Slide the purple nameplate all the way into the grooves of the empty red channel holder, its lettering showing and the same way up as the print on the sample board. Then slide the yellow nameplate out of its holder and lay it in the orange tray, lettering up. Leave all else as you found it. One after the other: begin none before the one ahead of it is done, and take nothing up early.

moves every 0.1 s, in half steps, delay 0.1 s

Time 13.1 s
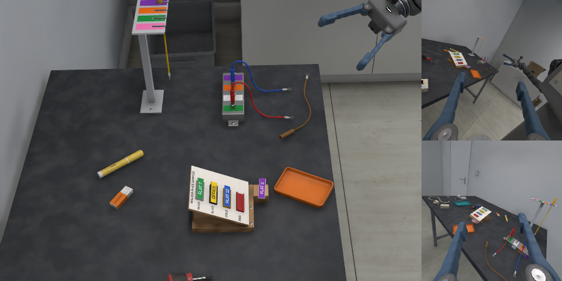C545 R566752580420507441443461573124e699768614 L601743429458511590584468544124e704772374

hold
R489502489502498496500
R472504470507496493500
R450508445514490486500
R433516427521486478500
R426522418526484473500e367394610
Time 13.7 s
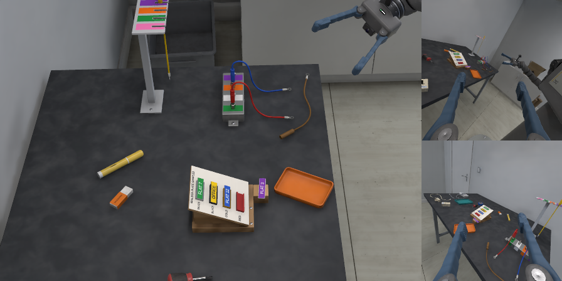C545 R561753574422513439439461569124e695765619 L601743429458511590584468544124e704772374

R426528418528482469500
R433532427528482469500
R440532436526482469500
R448532447526484471460e357364546
R457530458523488475460e380404521
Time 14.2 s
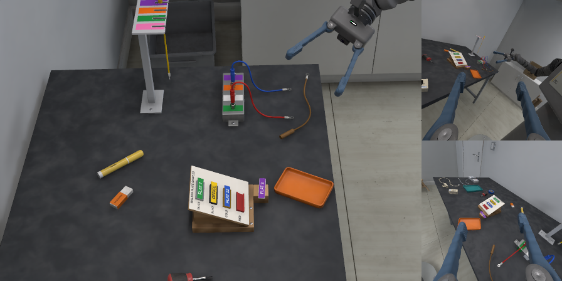C545 R547759558436539434423464553124e666741638 L601743429458511590584468544124e704772374

R464528469521490478460
R469524474519490480500
R466528467519488478500
R461534459523486475460
R454540450526482473460
